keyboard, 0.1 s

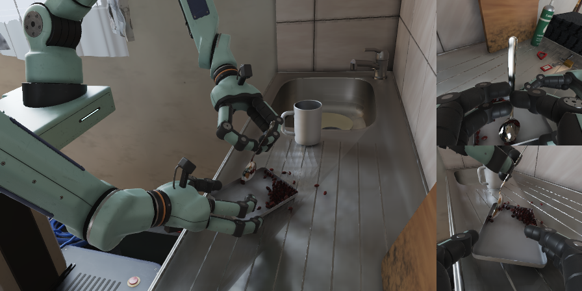R -16 430 579, 67 43 61, 65 8 -76, 86, tips 0 -60 176, 15 32 177, -15 65 178. L 46 347 628, 27 53 -80, -86 -23 -45, 0, tips 0 12 159, 15 -7 160, -15 -7 160. Camera 469, -5 47 88, 99 11 0

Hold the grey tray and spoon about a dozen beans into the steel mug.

R> x15
